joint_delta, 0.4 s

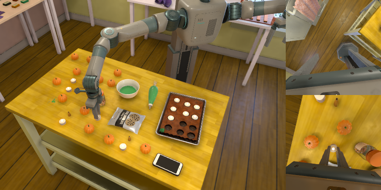R joints 73 85 -86 61 -85 78 -85, 425 -832 33, 0 0 -100, -87 50 0, 25. L joints 115 63 -84 125 116 -106 66, 429 323 323, 0 0 -100, 0 -100 0, 128. Torso joints 780. Base. Camera 1334 -868 1075, -67 24 -71, 32 95 2

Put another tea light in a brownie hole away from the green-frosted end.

R495502498504504489501483 B500500500
